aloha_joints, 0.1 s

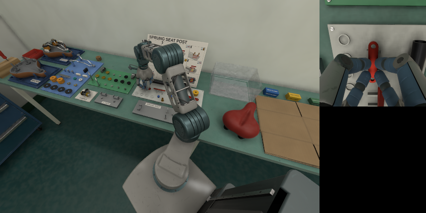R joints 67 -56 41 78 0 62 91, 583 -246 823, 0 0 -100, -21 -98 0, 15, tips 0 -17 158, 18 0 158, 0 17 158, -18 0 158. Torso joints 500. Camera -1 115 1465, 47 -39 -79, -64 -77 0
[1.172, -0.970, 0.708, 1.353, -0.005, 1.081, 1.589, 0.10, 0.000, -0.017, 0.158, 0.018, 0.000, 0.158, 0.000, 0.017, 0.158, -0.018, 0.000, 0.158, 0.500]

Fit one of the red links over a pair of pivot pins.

[1.226, -1.027, 0.592, 1.448, -0.006, 1.103, 1.549, 0.00, 0.000, -0.003, 0.151, -0.002, 0.000, 0.147, 0.000, -0.003, 0.147, 0.001, 0.000, 0.147, 0.500]
